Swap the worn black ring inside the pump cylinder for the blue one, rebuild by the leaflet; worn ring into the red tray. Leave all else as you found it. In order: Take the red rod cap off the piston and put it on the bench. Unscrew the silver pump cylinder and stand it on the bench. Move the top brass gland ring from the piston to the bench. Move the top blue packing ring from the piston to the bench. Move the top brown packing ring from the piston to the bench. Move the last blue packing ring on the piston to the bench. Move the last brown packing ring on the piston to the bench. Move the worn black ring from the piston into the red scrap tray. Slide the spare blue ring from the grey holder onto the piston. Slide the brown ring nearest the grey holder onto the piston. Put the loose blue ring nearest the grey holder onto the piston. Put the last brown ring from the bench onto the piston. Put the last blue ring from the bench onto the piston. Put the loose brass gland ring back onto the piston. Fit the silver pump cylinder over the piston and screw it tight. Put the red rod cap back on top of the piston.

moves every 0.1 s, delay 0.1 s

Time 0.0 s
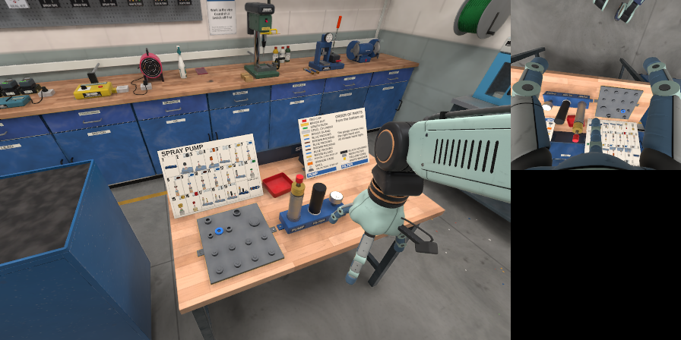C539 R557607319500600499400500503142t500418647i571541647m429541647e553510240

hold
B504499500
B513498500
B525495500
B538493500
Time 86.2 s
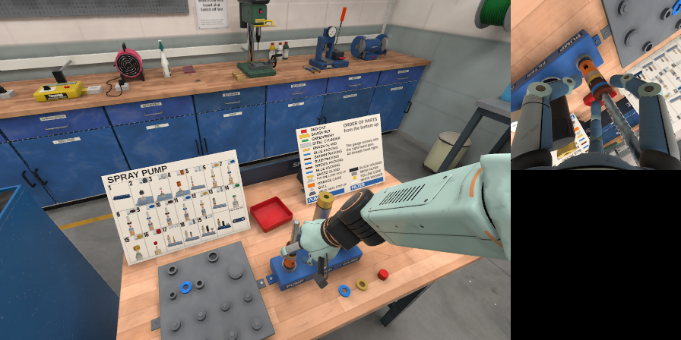C539 R528633333465589530432455558048t500468646i528516646m472516647e552514255

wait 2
R501500500
Rt500505500i496497500m505497500
R501500499i492495500
Rt500505500i495497500
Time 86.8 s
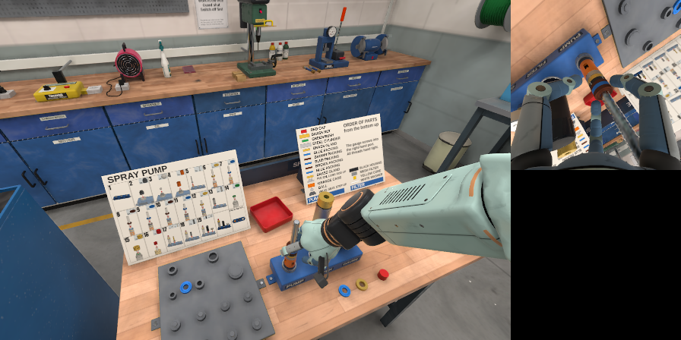C539 R528633333465589530432454558041t500472646i525514646m475515647e552514255

Rt500505500i496498500m505497500
Rt500505500i501500500m504497500
Rt500501500i497498499m503498499
Rt500503498i492495497m506496497
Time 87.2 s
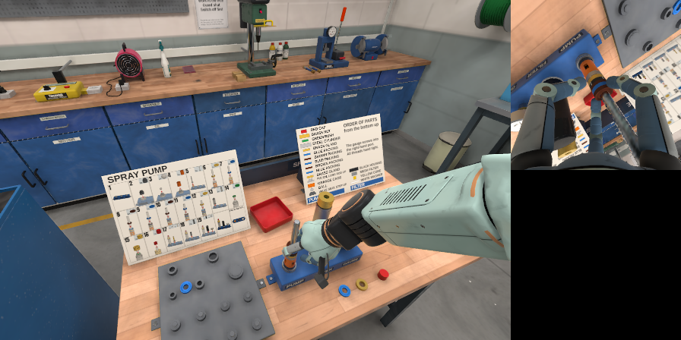C539 R528633333465589530432454558034t500477646i524513647m478512647e552514255

Rt500503498i490495496m507496496
Rt500505498i489494496m509496496
hold
Ri491496497
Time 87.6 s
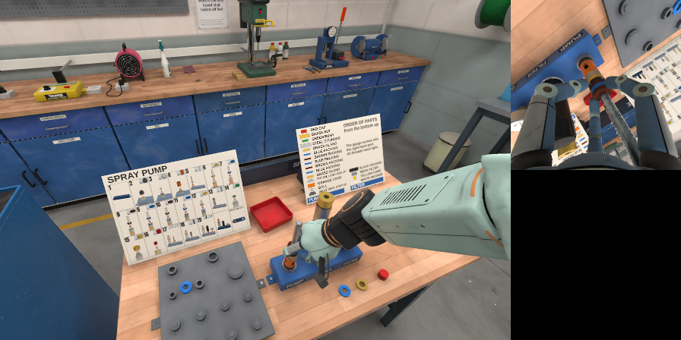C539 R528633333465589530432454558028t500480644i521510646m479509646e552514255

hold
hold
hold
hold
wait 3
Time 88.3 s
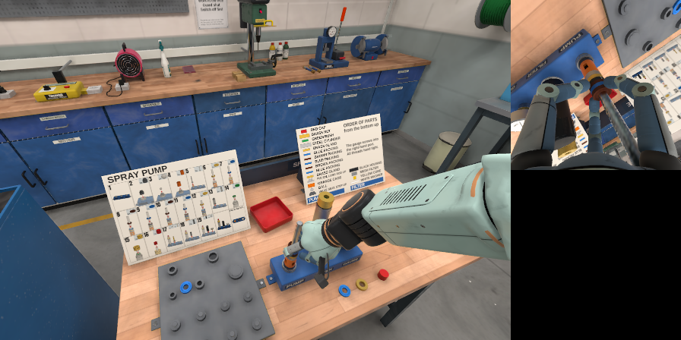C539 R528633333465589530432454558027t500481644i521510646m479509646e552514255

hold
hold
hold
hold
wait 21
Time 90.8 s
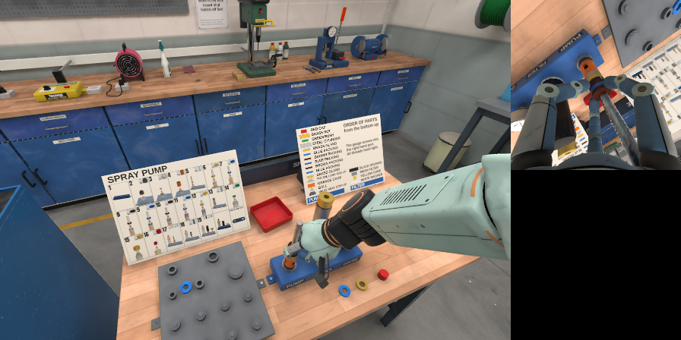C539 R528633333465589530432454558027t500481644i521509646m479509646e552514255

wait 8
R500500501
R499500501
hold
hold
R500500501
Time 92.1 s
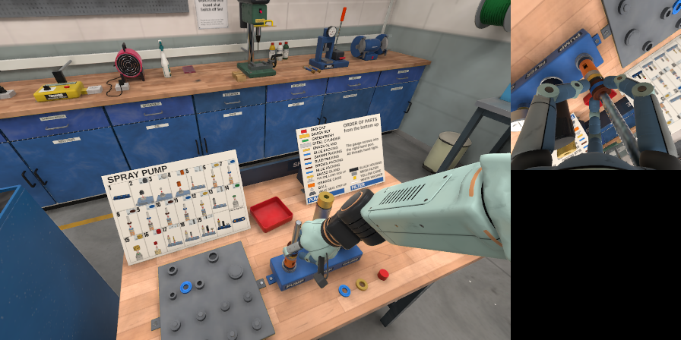C539 R528633333465589530432454558027t500481644i521509646m479509646e552514255

hold
R499500501
hold
R500499500
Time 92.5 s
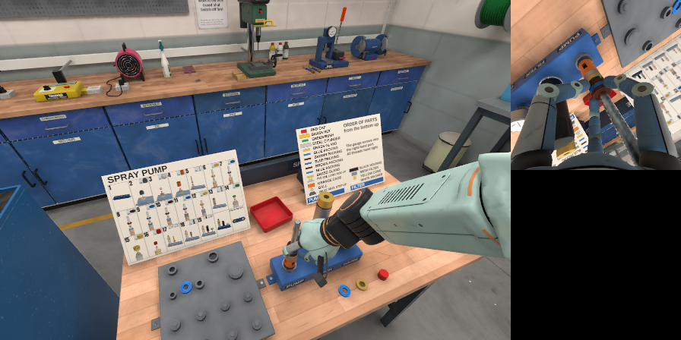C539 R527633333465589530432455558027t500481644i522509646m479509646e552514255

R500498500
R500497500
R500496500
R500496500
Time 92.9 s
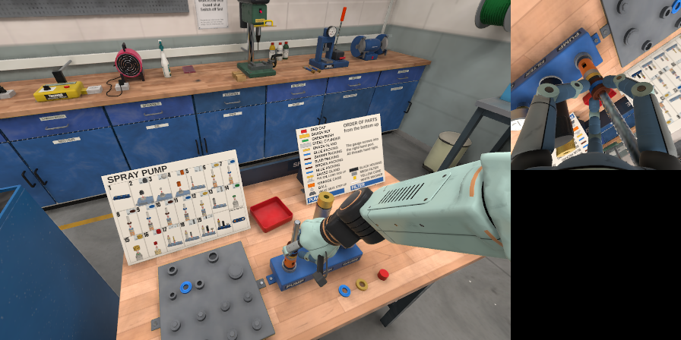C539 R527632333466589530432455558027t500481644i521508646m479509646e552514254

R500497500
R500498500
hold
hold
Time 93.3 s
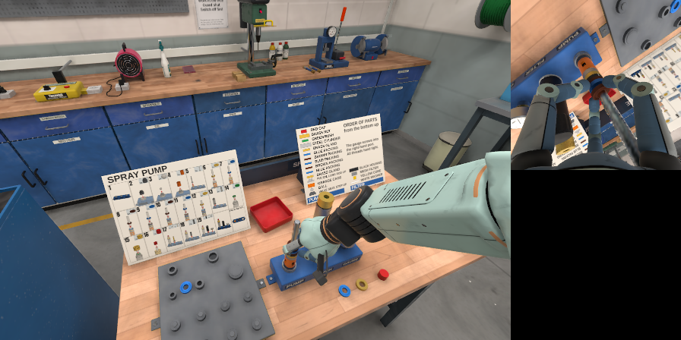C539 R527632333466589530432455558027t500481644i521508646m479509646e552514254

R500497500
R500496500
R500495500
R500495500
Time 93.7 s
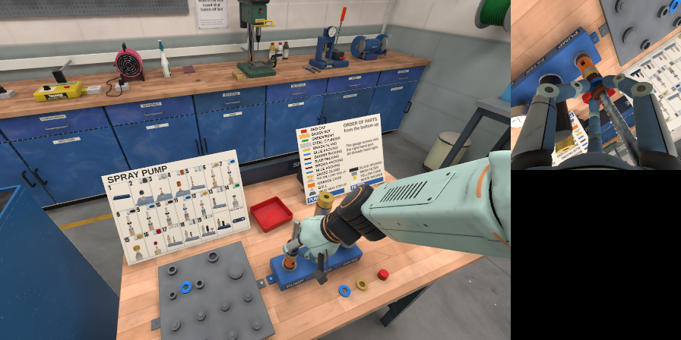C539 R527630333466589530432455558027t500481644i521507646m479509646e552514253

R500495500
R500495500
R500495500
R500496500
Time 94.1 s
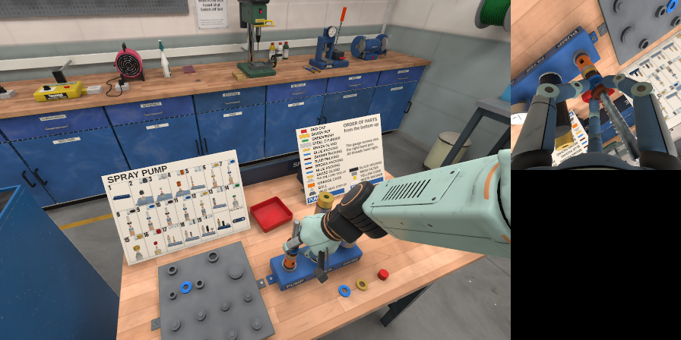C539 R527629333466589530432455558027t500481644i521507646m479509646e552513252

R500497500
hold
hold
hold
R500497500
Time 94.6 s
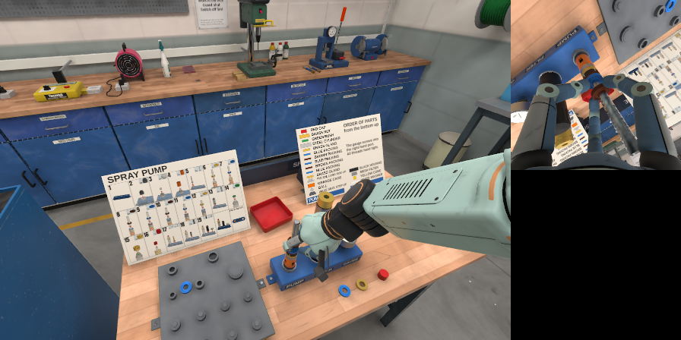C539 R527628333466589530432455558027t500481644i521507646m479509646e552513251

R500495500
R500494500
R500494500
R500494500
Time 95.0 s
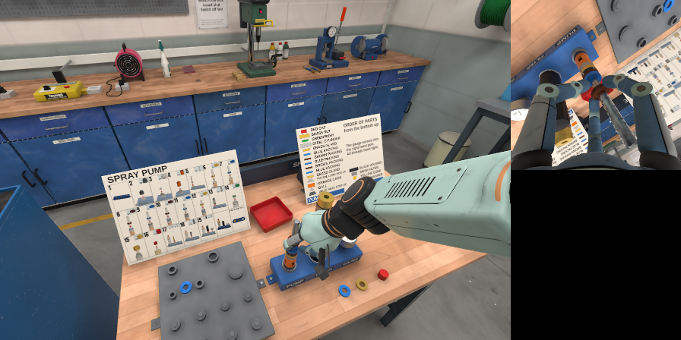C539 R527626334466589530432455558027t500481644i521507646m479509646e552513250

R500494500
R500494499
R500495499
R501495500
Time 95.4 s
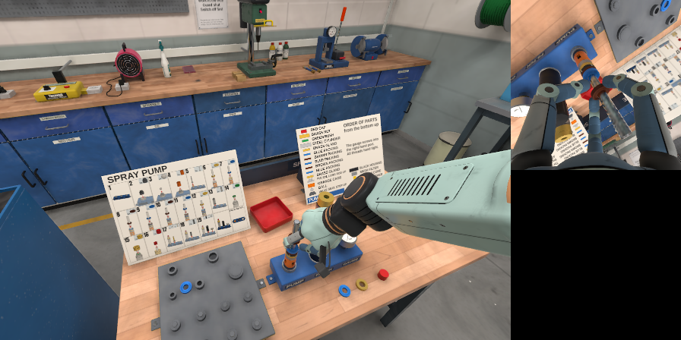C539 R527624333466589530432455558027t500481644i521507646m479509646e552512248

R501494500
R500494500
R500494500
R500494500
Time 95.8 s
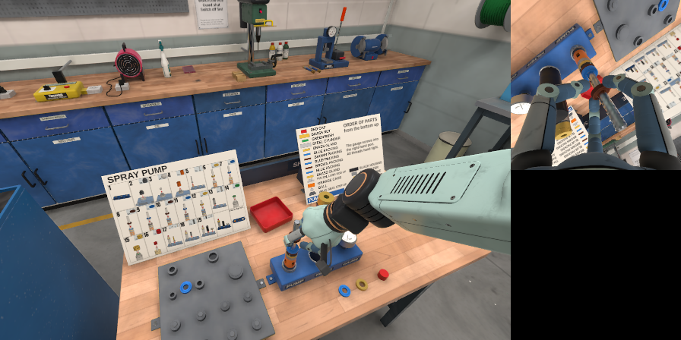C539 R527621333466589530432455558027t500481644i521507646m479509646e552512247

R500494500
hold
hold
hold
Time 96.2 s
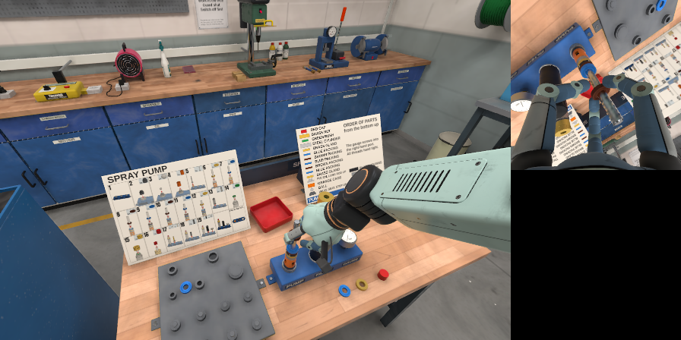C539 R527620333466589530432455558027t500481644i521507646m479509646e553512246

R500497500
R500495500
R500494500
R500494499
R500494499
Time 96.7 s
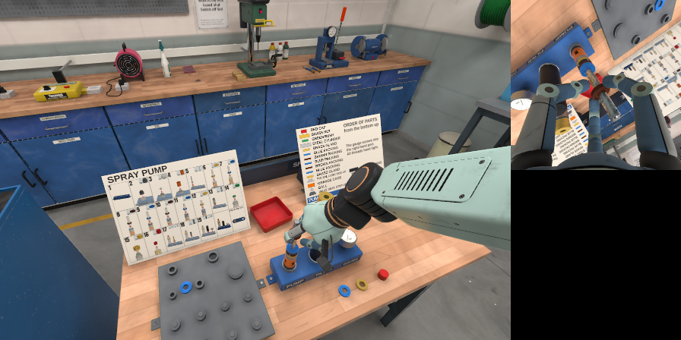C539 R527618334466589530432455558027t500481644i521507646m479509646e553511245

R500495500
R500495500
R501494500
R501493500
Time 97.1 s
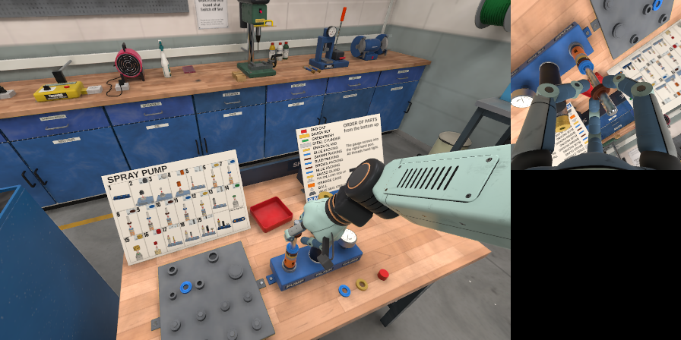C539 R527616333466589529432455558027t500481644i521507646m479509646e553511243

R500494500
R500494500
R500494500
R500495500
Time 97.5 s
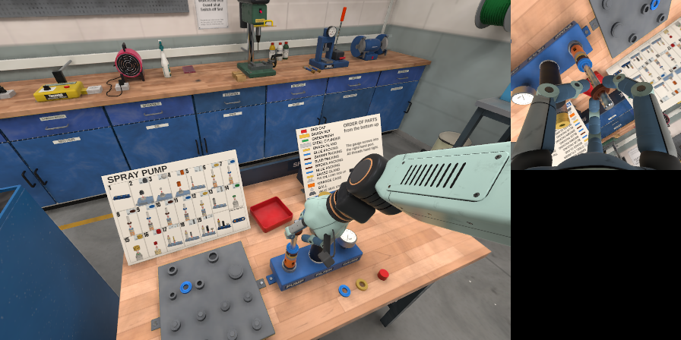C539 R527614334466589530432455558027t500481644i521507646m479509646e553511242

R500495500
R500494500
R500494499
R500494499
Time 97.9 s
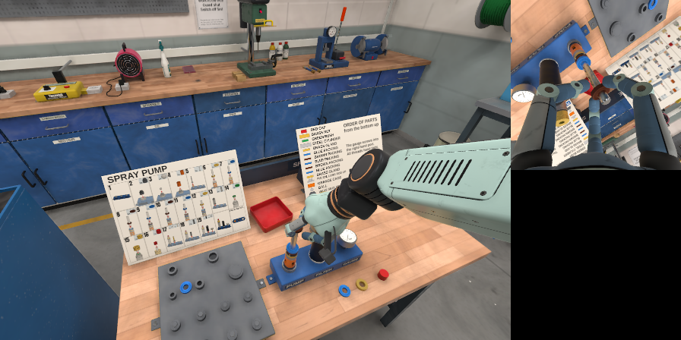C539 R527612334466589530432455558027t500481644i521507646m479509646e553511241

R500494500
R500494500
R500494500
R500494500
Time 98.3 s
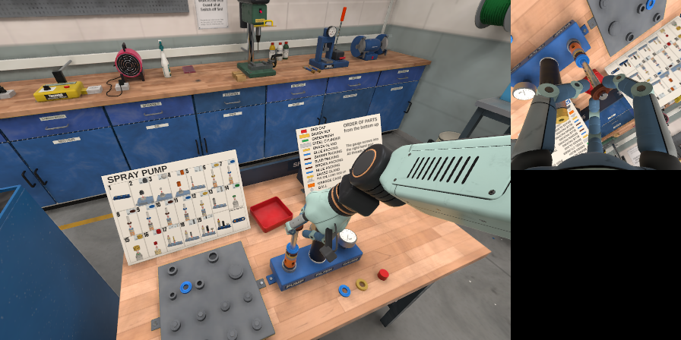C539 R527610333466589529432455558027t500481644i521507646m479509646e553510240

R500494500
R500495500
R501495500
R501494499
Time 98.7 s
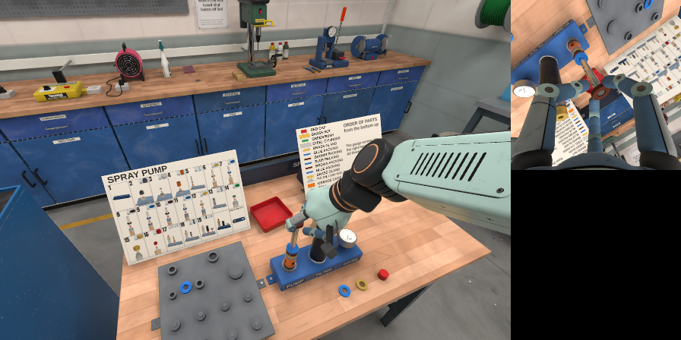C539 R527607334466589529432455558027t500481644i521507646m479509646e553510239

R500494499
R500495500
R500496501
R500497500
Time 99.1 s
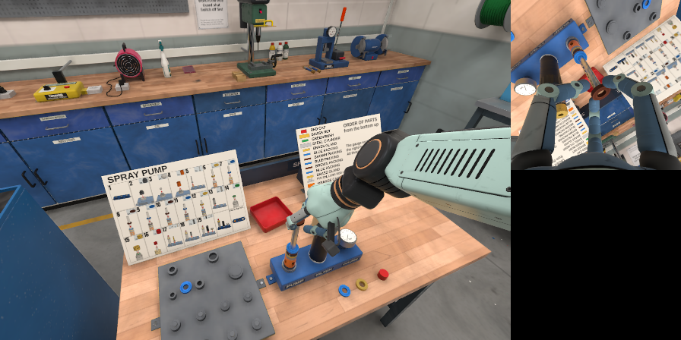C539 R527605334466589530432455558027t500481644i521507645m479509646e553510238

hold
hold
hold
R501496499
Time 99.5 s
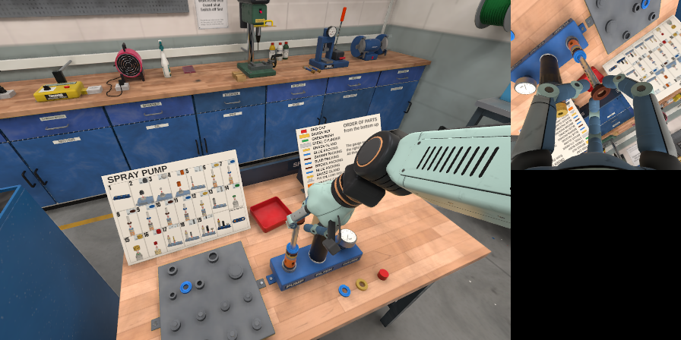C539 R527604333465589529432455558027t500481644i521507645m479509646e553510237

R505492496498501499500
R515494489496504498500
R525499481493507497500
R533502474491510496500
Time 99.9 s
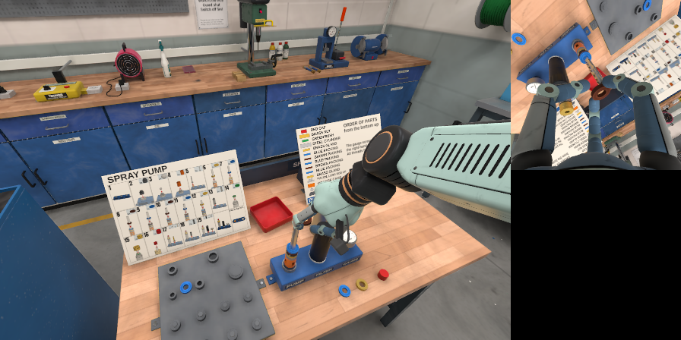C539 R535603327470592525436461566027t500481644i521507645m479509646e553509233

R537506471489512494500
R536517472489513493500
R531529477489513493500
R521541485490511493500
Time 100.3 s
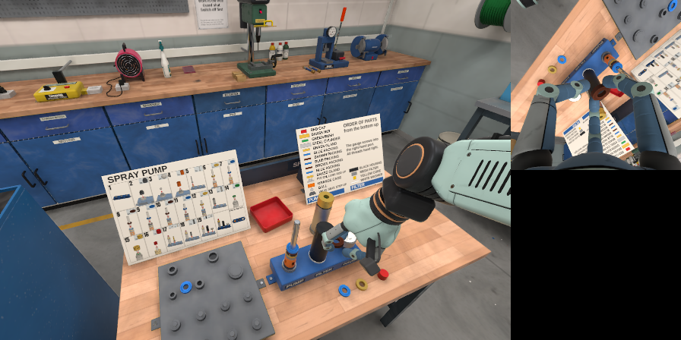C539 R550612316483597514447478582027t500481644i521507645m479509646e552509230

R510548493493509494500
R503552497494508495500
R500552499495507495500
R500553501496507496500
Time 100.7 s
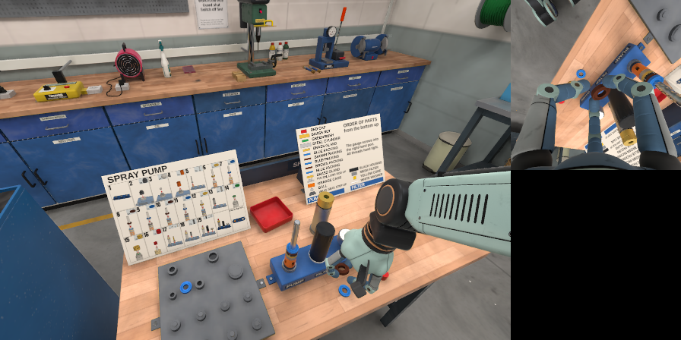C539 R552632314491599508455489588027t500481644i521507645m479509646e553512245

R499553501496506496500
R499553501496506496500
R499550500496506496500
R499541500497506496500
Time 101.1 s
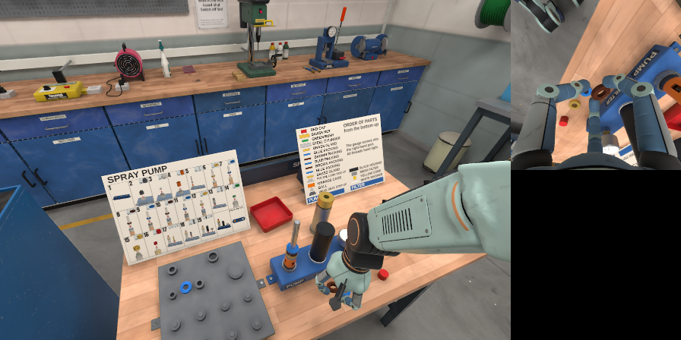C539 R552655314497600501463498593027t500481644i521507645m479509646e553519266

R499530500499504497500
R500519500500502499500
R501511500
R501505500500500500500
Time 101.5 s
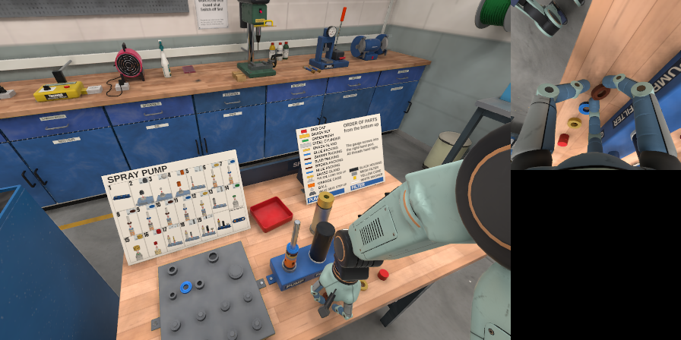C539 R552665314500600500467500594027t500481644i521507645m479509646e552524275

hold
hold
Rm508499498
Rt500497501i495501499m505501499
Rt500491502i502505500m498504500
